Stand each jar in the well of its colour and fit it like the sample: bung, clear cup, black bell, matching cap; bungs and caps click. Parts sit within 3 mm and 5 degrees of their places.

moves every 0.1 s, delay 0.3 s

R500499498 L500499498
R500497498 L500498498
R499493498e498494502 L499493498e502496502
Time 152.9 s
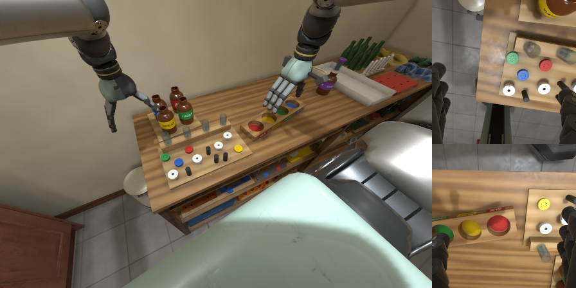C552 R560582364500600500415499448126t500425645i523574647m500574647r477574647e599494300 L427587346500600500586500552126t500576645i523426647m500426647r477426647e416504270

R499487499e499487503 L499487498e501489502
R499481498e499482503 L500481498e501483502
R500476498e498479502 L500477498e503480502
R500472498e497476501 L500472498e505478501
R500473498e497477501 L500474498e504479501
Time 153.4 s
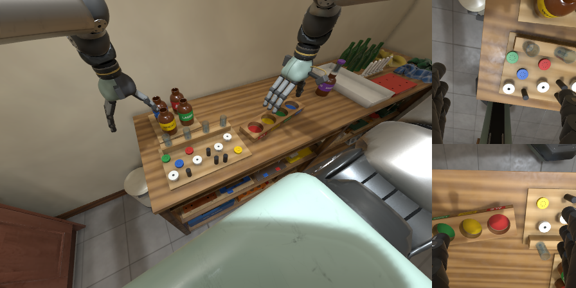C552 R560582364499600500415499448126t500425645i523574647m500574647r477574647e599495300 L427587346500600500586500552126t500576645i523426647m500426647r477426647e416505270

R500477498e498479502 L500478498e503481502
R499479499e498480503 L499480498e502482502
R499478499e498479503 L499479498e502481502
R500478498e498479502 L499478498e502480502
R500480497e499480502 L500480498e502481502
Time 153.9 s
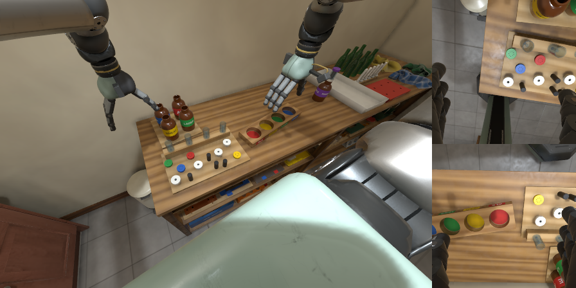C552 R560581363499600500415499448126t500425645i523574647m500574647r477574647e599494299 L427585346500600500586500552126t500576645i523426647m500426647r477426647e417504270

R500480498e499480503 L500480497e502482502
R500479498e498480503 L500479497e502482502
R499479498e498480503 L500479498e502482502
R499478498e498480503 L499479498e502482502
R499479498e499480503 L499480498e502482502
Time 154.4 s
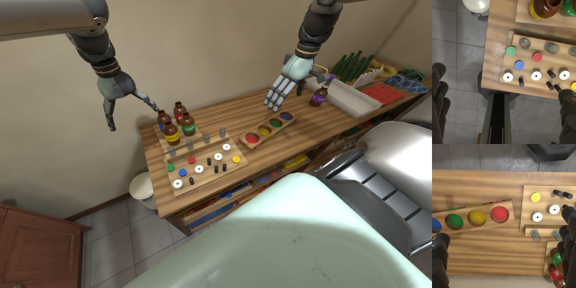C552 R560581363499600500415499448126t500425645i523574647m500574647r477574647e599493299 L427585346500600500586500552126t500576645i523426647m500426647r477426647e416503270

R500479498e499480503 L500479498e503481502
R500479498e499479503 L500479498e503481502
R500481498e499480504 L500482498e501483503
R500486498e500484505 L500487498e500487503
L499494498
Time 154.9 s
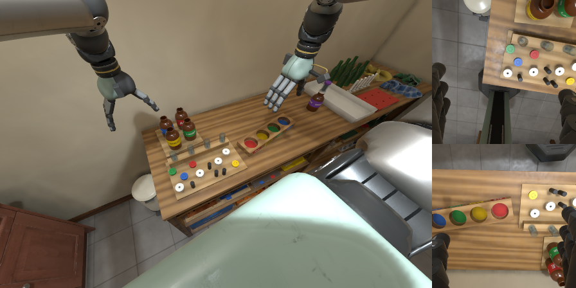C552 R560581363499600500415499448126t500425645i523574647m500574647r477574647e599493299 L427585346500600500586500552126t500576645i523426647m500426647r477426647e417503270

L499498498
hold
hold
hold
hold
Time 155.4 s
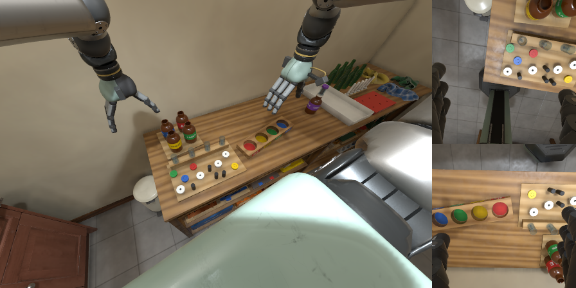C552 R560583363499600499415499448126t500425645i523574647m500574647r477574647e599494300 L427587346500600500586500552126t500576645i523426647m500426647r477426647e416504270

R499498498 Lr500497499
Lr500489495
Lr500482491
Lr500481489
Lr500484490
Lr500489491
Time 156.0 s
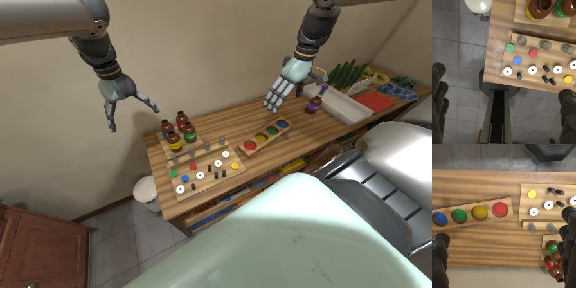C552 R560582363499600500415499448126t500425645i523574647m500574647r477574647e599494300 L427587346500600500586500552126t500576645i523426647m500426647r477420644e416504270

Lr500491493
hold
hold
R500505497
R501514497
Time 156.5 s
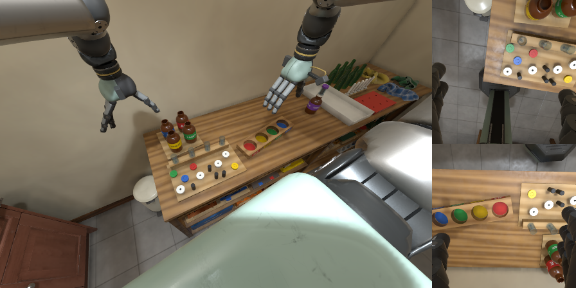C552 R560582363499600500415499448126t500425645i523574647m500574647r477574647e599494300 L427587346500600500586500552126t500576645i523426647m500426647r477399631e416504270

R501524497
R502532496
R502539495
R502544495
R502546495
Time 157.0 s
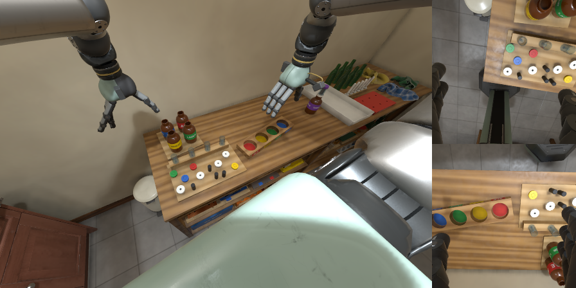C552 R560589363499600500415499448126t500425645i523574647m500574647r477574647e601497302 L427587346500600500586500552126t500576645i523426647m500426647r477397629e416504270

R503546495
R502546495501500500500
R502546495e501523517
R502543495
R503539495
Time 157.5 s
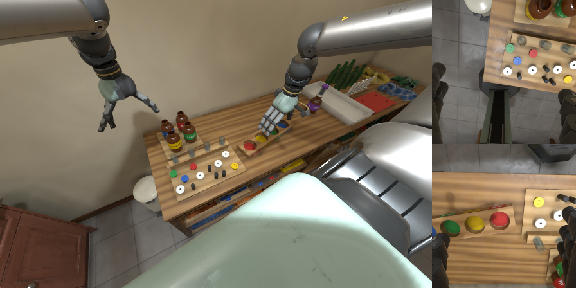C552 R562616361500600499415499448126t500425645i523574647m500574647r477574647e606512311 L427587346500600500586500552126t500576645i523426647m500426647r477397629e416504270

R502531496
R502524496501500499500
R501513497
R500504497
hold
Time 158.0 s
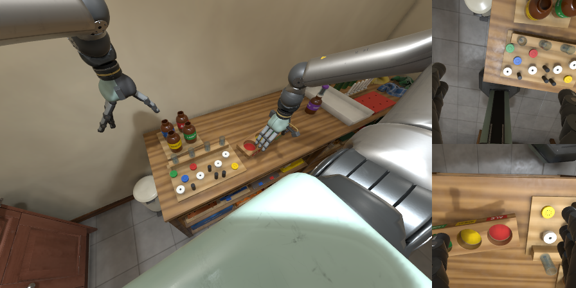C552 R563637360500600500414500448126t500425645i523574647m500574647r477574647e607523317 L427587346500600500586500552126t500576645i523426647m500426647r477397629e416504270

hold
hold
hold
R500498498
R500497497
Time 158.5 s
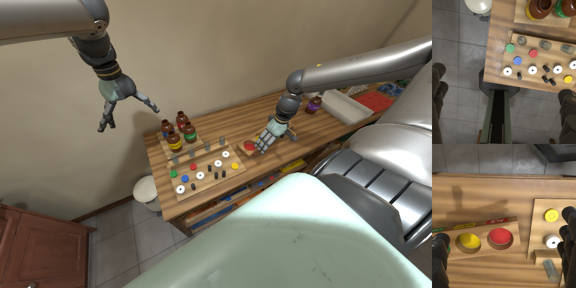C552 R563640360500600500414500448126t500425645i523574647m500574647r477574647e607524317 L427587346500600500586500552126t500576645i523426647m500426647r477397629e416504270

hold
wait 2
B500500498
B501499491
B502498482
B503497474
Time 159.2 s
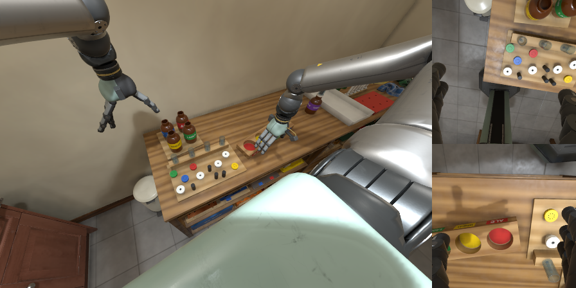C552 R563640359500600500414500448126t500425645i523574647m500574647r477574647e607524317 L427587346500600500586500552126t500576645i523426647m500426647r477397629e416504270

R501499499 B504495466
B505494457
B506494450
B507493443
B508492437
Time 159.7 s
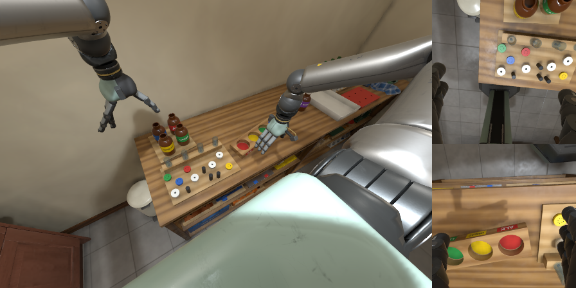C552 R563639360500600500414501448126t500425645i523574647m500574647r477574647e609524316 L427587346500600500586500552126t500576645i523426647m500426647r477397629e418504272

B508491433
B508490428
B508490424
B509490419
B509490420
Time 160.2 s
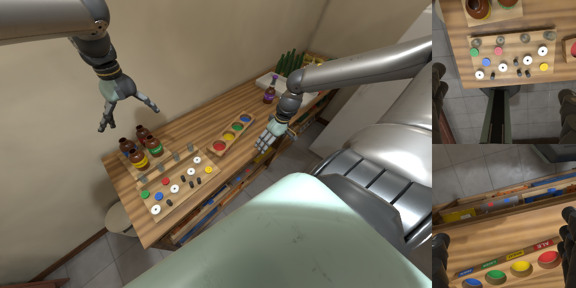C552 R563639360500600500414501448126t500425645i523574647m500574647r477574647e607524317 L427587346500600500586500552126t500576645i523426647m500426647r477397629e416504270

B509489418
B509489417
B509489420
B509490422
B509490424
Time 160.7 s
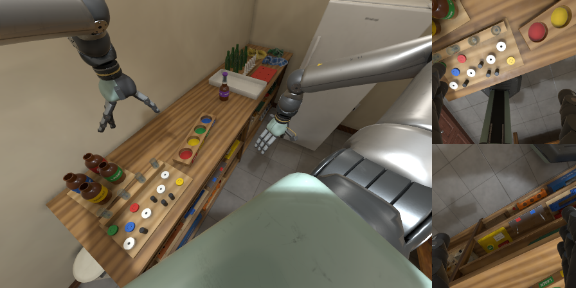C552 R563639359500600500414500448126t500425645i523574647m500574647r477574647e610524314 L427587346500600500586500552126t500576645i523426647m500426647r477397629e418504273

B509491428
B508491434
B507492439
B506493444
B505494451
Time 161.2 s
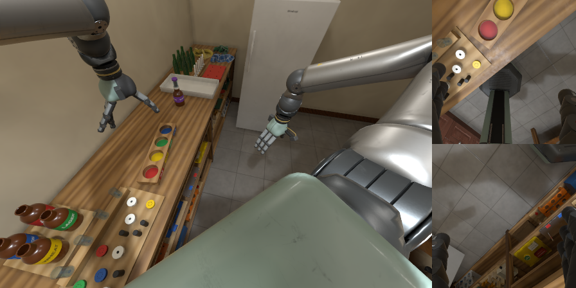C552 R563640359500600500414500448126t500425645i523574647m500574647r477574647e607524317 L427587346500600500586500552126t500576645i523426647m500426647r477397629e416504270

B505495458
B504496466
B503497476
B502498485
B501499493
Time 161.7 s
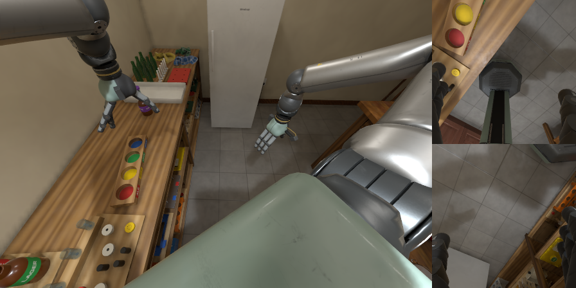C552 R563639359500600500415500448126t500425645i523574647m500574647r477574647e607524317 L427587346500600500586500552126t500576645i523426647m500426647r477397629e415504270

hold
hold
hold
hold
hold
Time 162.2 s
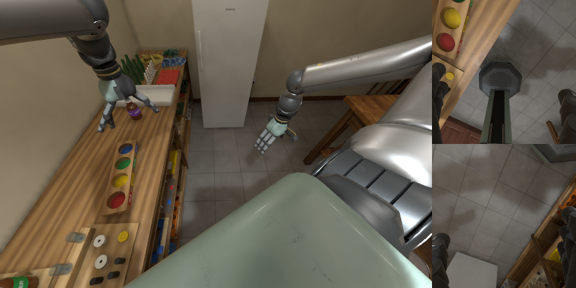C552 R563639359500600500414500448126t500425645i523574647m500574647r477574647e607524317 L427587346500600500586500552126t500576645i523426647m500426647r477397629e415504270

L493503492500498500500t500497500i500503500m500503500
L483507484500495500500t500494500i500506500m500506500
L474510476500492500500t500491500i500509500m500509500
L469512471500490500500t500490500i500510500m500510500
L465515467500488500500t500490500i500511500m500511500
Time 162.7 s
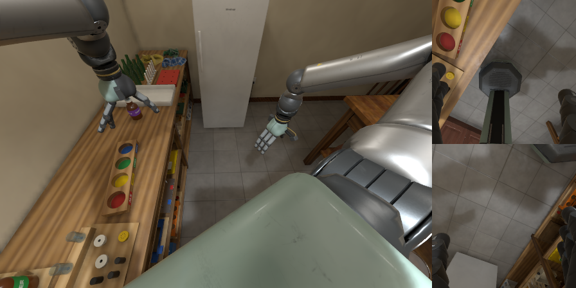C552 R563640359500600500414500448126t500425645i523574647m500574647r477574647e606524317 L425588344500600500584500554126t500574645i523428647m500428647r477397629e411504268

L463516465500487500500t500492500i500511500m500511500
L462517465500486500500t500493500i500511500m500511500
L462517465500485500500t500494500i500511500m500511500
L462517465500485500500t500494499i500511500m500511500
L462516465500485500500t500493499i500511500m500511500
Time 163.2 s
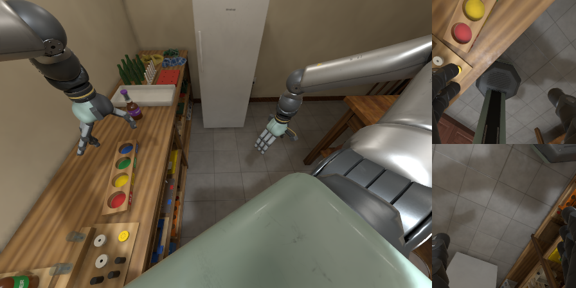C552 R563639360500600500415501448126t500425645i523574647m500574647r477574647e607524317 L409595331500600500573500568102t500562646i523442647m500442647r477397629e394506258

L461517464500484500500t500492499i500511500m500511500
L461517464500484500500t500491500i500505500m500505500e477510471
L462517464500483500500t500490500i500505500m500505500
L463516466500483500500t500490500i500503500m500503500
L463517466499483500500t500490500i500503500m500503500
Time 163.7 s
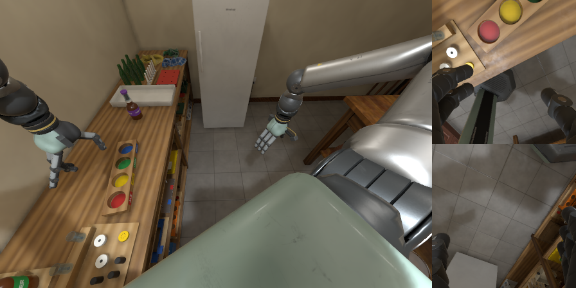C552 R563639360500600500414500448126t500425645i523574647m500574647r477574647e607524317 L388605313500600500550500586077t500553645i523458647m500458647r477397629e376512241

L461517465500483500500t500497500i500505499m500505499r500501501
L461516465500483500500t500482497i500517497m500517497r500503503
L461516464500483500500t500498500i500501500m500501500r500501500
L462516466500483501500t500499500i500496501m500496501r500500499e492511475
L462517465500483501500r500498498
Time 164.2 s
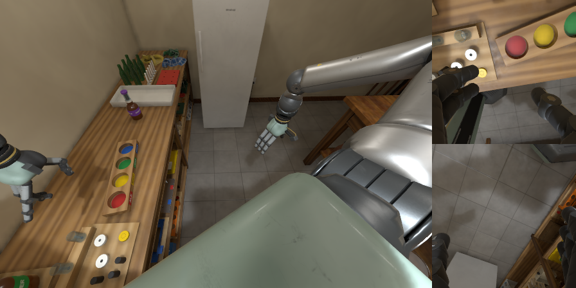C552 R563640360500600500415500448126t500425645i523574647m500574647r477574647e607524317 L368614295500600500520500598060t500541645i523463647m500463647r477397629e365519223

L463516466500483500500
L463517466500483500500t500501500
L462517466500483501500e494521479
L462517465500483501500
L462517465500483500500
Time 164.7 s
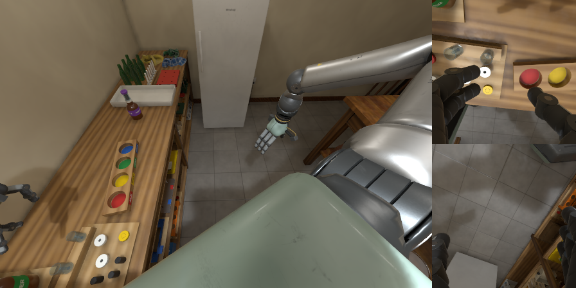C552 R563639360500600500414500448126t500425645i523574647m500574647r477574647e607524318 L346623277500600500488500599056t500538645i523464647m500464647r477397629e360527208

L462516466500484500500e498516487
L462516466500484501500e498517490
L462517466500484501500e498516495
L463516466500485500500e498517499
L463516466500485500500e498516501
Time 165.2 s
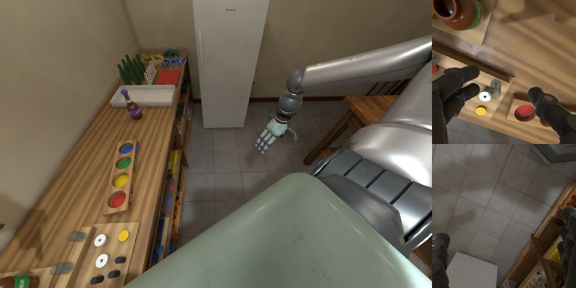C552 R563639360500600500415501448126t500425645i523574647m500574647r477574647e608524318 L326633259501600500458500591057t500538645i523463647m500463647r477397629e358536197

L463516467500486501500e499513508
L463517467500487501500e498515512
L466517469500488501500
L470516473500490501500
L476516478500492501500
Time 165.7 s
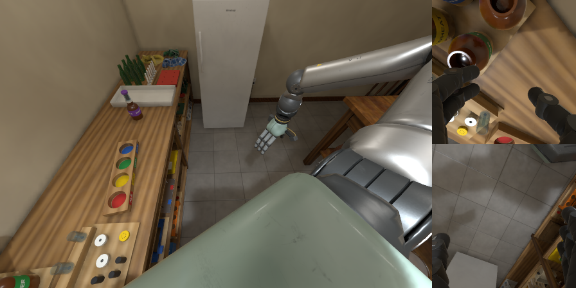C552 R563640360500600501415501448126t500425645i523574647m500574647r477574647e608524318 L305643241501600500433500575057t500538645i523463647m500463647r477397629e357545196

L484513486500495501500
L493508492e501515515
L499502497500499501500
hold
hold
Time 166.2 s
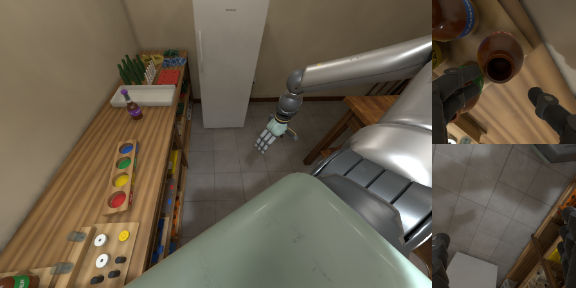C552 R564639360500600500415501448126t500425645i523574647m500574647r477574647e608524318 L290652228500600500422500562057t500538645i523463647m500463647r477397629e357554206

hold
hold
L502498499
L503498499
hold
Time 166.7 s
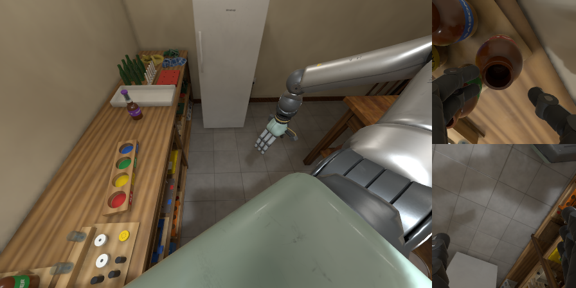C552 R563640360500600500415501448126t500425645i523574647m500574647r477574647e608524318 L289653227500600500421500562057t500538645i523463647m500463647r477397629e357556207

hold
hold
hold
L504505496t500496500i500504500m500504500
L506511493t500495500i500505500m500505500
L504516494i500505500m500505500
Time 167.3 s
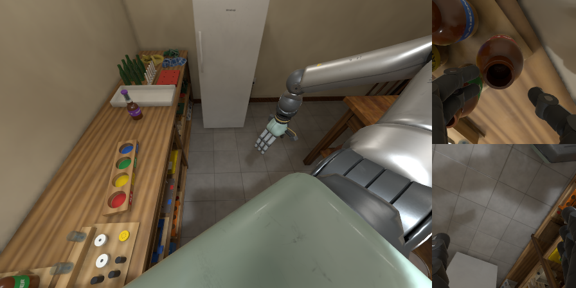C552 R563640360500600500414501448126t500425645i523574647m500574647r477574647e608524318 L289653227500600500421500562057t500538645i523463647m500463647r477397629e357556205

L502516497t500495500i500506500m500506500
L501510499t500495500i500506500m500506500
L502503500t500495500i500506500m500506500
L502499500500500500500t500495500i500506500m500506500
Lt500495500i500506500m500506500
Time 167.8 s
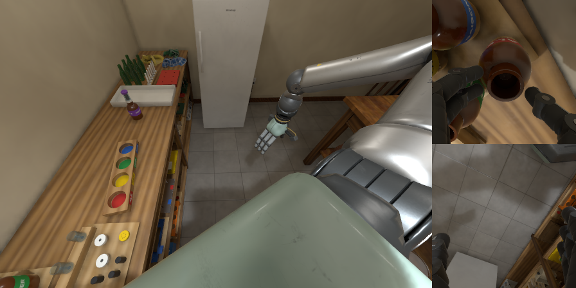C552 R563639360500600500415501448126t500425645i523574647m500574647r477574647e608524318 L290660225500600500421500561046t500533645i523469647m500469647r477397629e358559205

Lt500495500i500506500m500506500
Lt500499500i500506500m500506500
Li500502499m500502499
L501497500t500481494i500514495m500515495r500503503
L501489500t500464483i500526488m500527488r500506505
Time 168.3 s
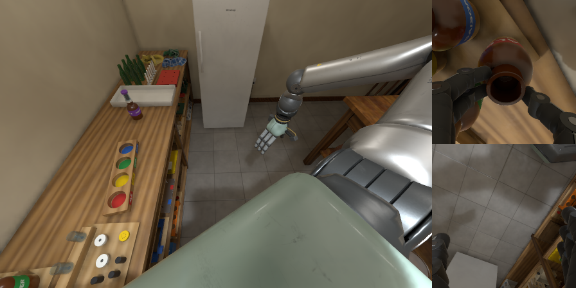C552 R563640360500600500414501448126t500425645i523574647m500574647r477574647e608524318 L291660225500600500421500561034t500528645i523477647m500477648r477397629e357559204

L502479500t500455473i500535482m500536482r500506505
L504466500i500536482r500506505
L507456501i500537481m500536482r500506505
L510446503r500506505
L512443504t500459476r500507505
L514445506500501500500
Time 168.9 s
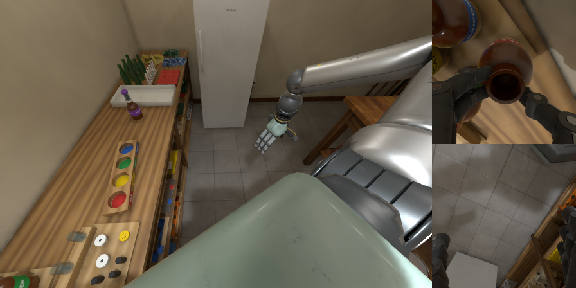C552 R564639360501600500414501448126t500425645i523574647m500574647r477574647e609524318 L291653225500600500421500562027t500524644i523478647m500479646r477403634e358554201

L517448508e503478489
L521454512499501500500r500503502e505471491
L526460514499502500500e506468492
L534469517500502500500e506474490
L541478522500502500500e506481490
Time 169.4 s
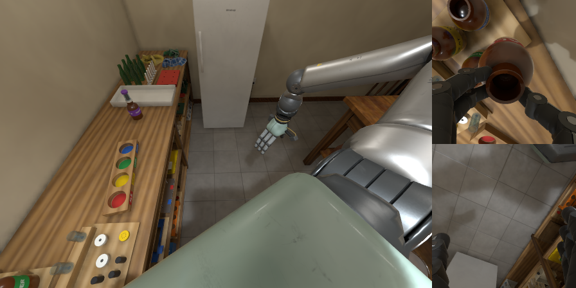C552 R564639360501600500414501448126t500425645i523574647m500574647r477574647e608524318 L297626228500600501422499562027t500524644i523478647m500479646r477411640e359542191

L544489526500503500500e503490495
L544496529500504500500e501495500
L544503531500504499500e499498506
L542506532501503499500e499495511
L540507532501503500500
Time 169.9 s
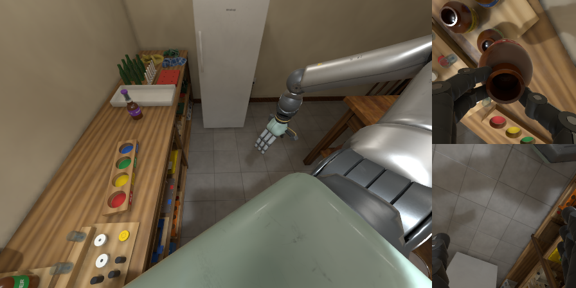C552 R564639360501600500414501448126t500425645i523574647m500574647r477574647e608524318 L315613239499600500424500565027t500524644i523478647m500479646r477413641e361531184

L541507533500504500500
L540507534500504500500
L538507536501504500500
L536508537501503500500i500538480e500491536
L535508538500503500500
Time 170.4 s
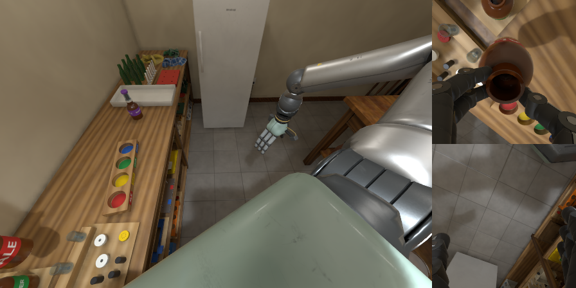C552 R564639360501600500414501448126t500425645i523574647m500574647r477574647e608524318 L337618256500600499429500570027t500524644i523478647m500479646r477413641e361529189

L534509538500504500500
L532511538501504500500e501507541
L530516537501503500500
L527522536500503500500
L524525535500503500500
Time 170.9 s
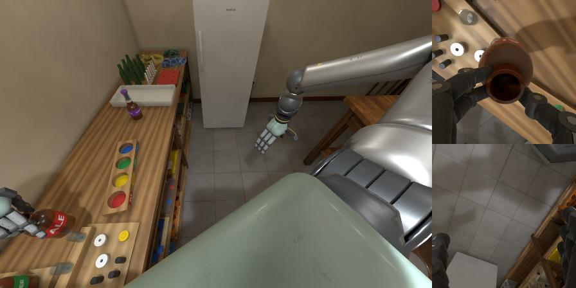C552 R564639360501600500414501448126t500425645i523574647m500574647r477574647e608524317 L356624276500600499434500575027t500524644i523478647m500479646r477413641e361525208

L523526535501502500500
L521525533501502500500
L518522529
L514520522501501501500
L509517515501501501500
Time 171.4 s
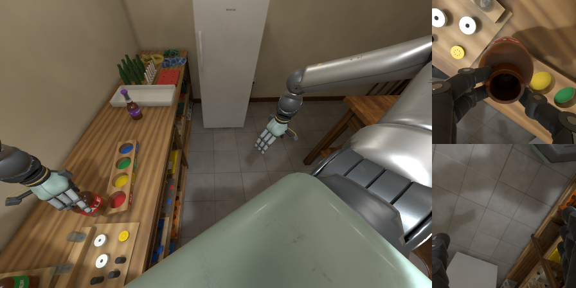C552 R564639360500600500415501448126t500425645i523574647m500574647r477574647e608524317 L371638297500600499438501578027t500524644i523478647m500479646r477413641e364533231

L505509507
hold
L499496498500500500500
hold
L500497498
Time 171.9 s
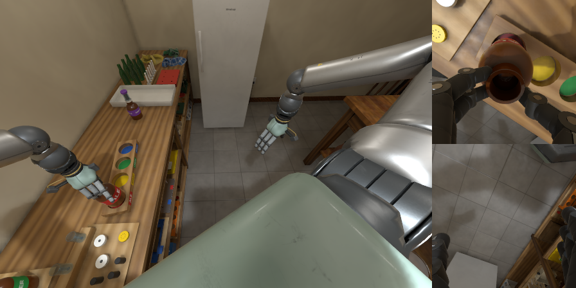C552 R564640359500600500414500448126t500425645i523574647m500574647r477574647e608524317 L377650308500600500439500580027t500524644i523478647m500479646r477413641e368540243

hold
hold
hold
L499497497
hold
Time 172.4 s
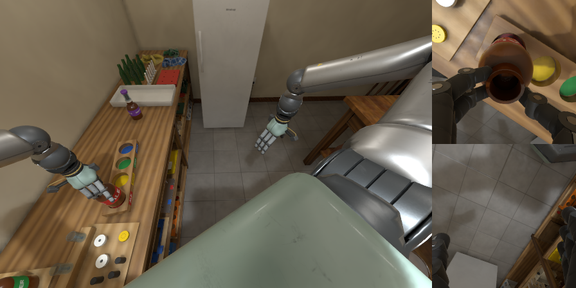C552 R564640360500600500415501448126t500425645i523574647m500574647r477574647e608524317 L377649308500600500439500580027t500524644i523478647m500479646r477413641e369540244

hold
hold
L498498503498500501500
L496499506497500502500
L498501504
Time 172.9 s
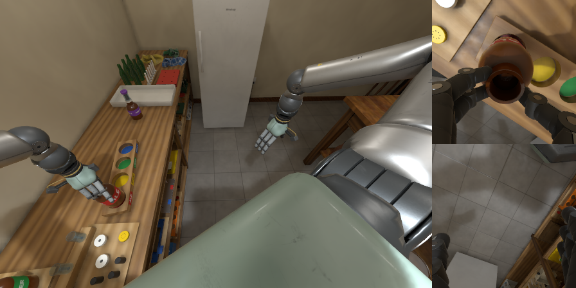C552 R564639360500600500414501448126t500425645i523574647m500574647r477574647e608524317 L377650308500600500439500580027t500524644i523478647m500479646r477413641e368540243

L500503500e502511505
L500506498e500512502
L499509497500500500500e502509504
L499512497
L501514498
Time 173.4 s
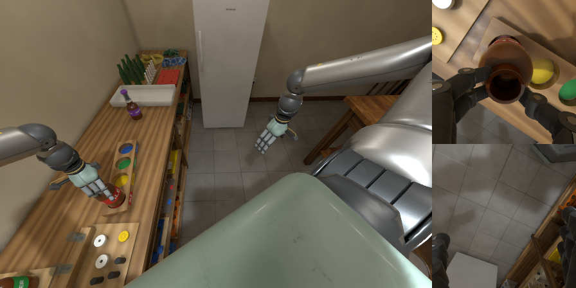C552 R564640359500600500414500448126t500425645i523574647m500574647r477574647e607524317 L376652310499600497439502580027t500524644i523478647m500479646r477413641e370543247

L501515499
L500508500
L501504499
L501501498t500460477i500539479
L500501498
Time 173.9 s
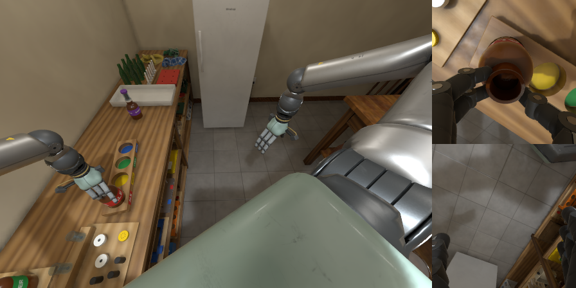C552 R563639360500600500414501448126t500425645i523574647m500574647r477574647e608523317 L376659310499600497440502580027t500524644i523478647m500479646r477413641e371547249

hold
hold
L500497499
hold
L499498499
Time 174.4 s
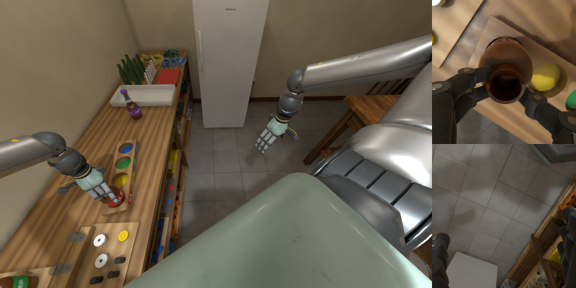C552 R563639360500600500415500448126t500425645i523574647m500574647r477574647e607523317 L376659310499600497440502580027t500524644i523478647m500479646r477413641e371547250

hold
hold
L500497499
hold
hold
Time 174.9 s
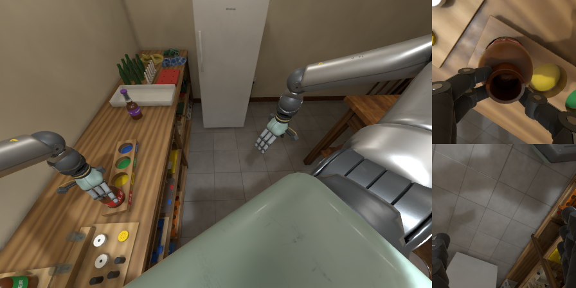C552 R563639360500600500414500448126t500425645i523574647m500574647r477574647e608523317 L376659310499600497440502580027t500524644i523478647m500479646r477413641e371547249

hold
L500497498
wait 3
L500499499t500465482i500534483m500531485
Lt500484495i500515495m500514496
Lt500501500i500500501m500500501
Li500499500m500499500
hold
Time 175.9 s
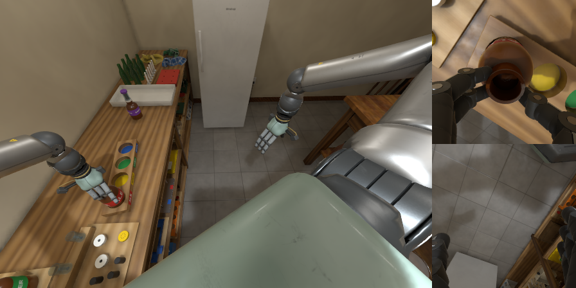C552 R563639360500600500415500448126t500425645i523574647m500574647r477574647e607523317 L376659310499600497440502580027t500524644i523478647m500479646r477413641e371547249

Lt500500499i500500499m500500499
Lt500502499i500500499m500499499
Lt500507500i500495499m500494499r500496498
Lt500511501i500490499m500489499r500492494
Lt500509501i500490499m500488500r500489492
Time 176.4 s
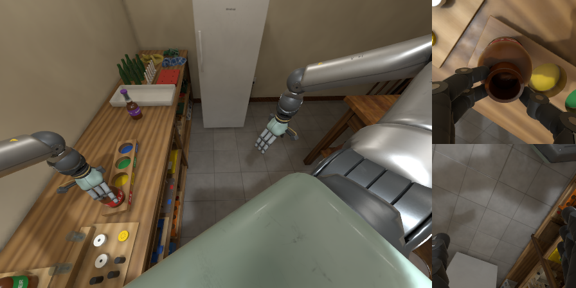C552 R563639360500600500414500448126t500425645i523574647m500574647r477574647e607523317 L375659310499600497440502580033t500526644i523474647m500476647r477413641e371547249

Lt500505501i500493499m500493500
Li500499500m500498500
L500499497m500501500
L500494497r500496496
L500487497r500496496
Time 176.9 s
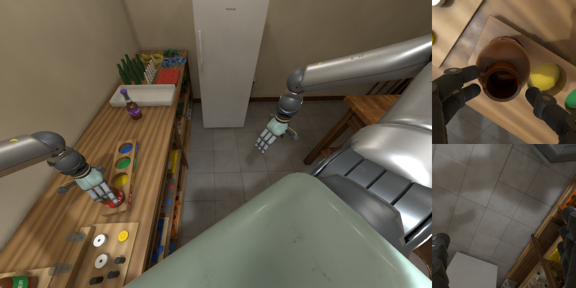C552 R563639360500600500414500448126t500425645i523574647m500574647r477574647e607523317 L376659310499600497440502580053t500535645i523464646m500464646r477403634e371547249

L498481494
L495478491500498500500
L489481483500496499500
L483485474500494499500r500494494
L477491465500491500500
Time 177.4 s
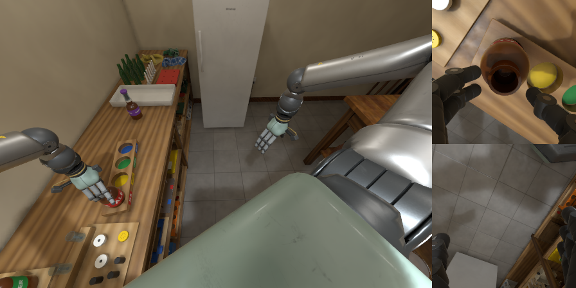C552 R563639360500600500415500448126t500425645i523574647m500574647r477574647e607523317 L375653309499600497439502579052t500535645i523465646m500465646r477402633e370544247

L473494460501489500500r500496496
L470497455500488500500r500496496
L470498455500487500500e489498461
L471498456500486500500r500496496
L471497456500486500500
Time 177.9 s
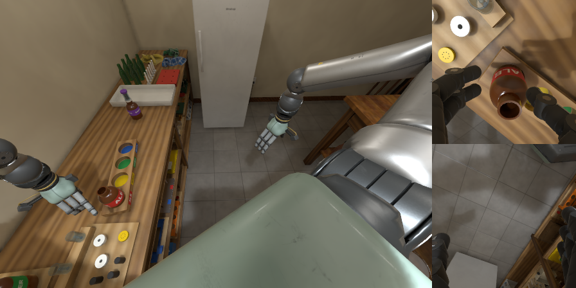C552 R563639360500600500415500448126t500425645i523574647m500574647r477574647e607523317 L364647293500600498428501569052t500535645i523465646m500465646r477401633e362541231

L471498456500486500500
L471498456500486500500
L470498455500485500500r500496496
L470497456501485500500
L471498456501485500500
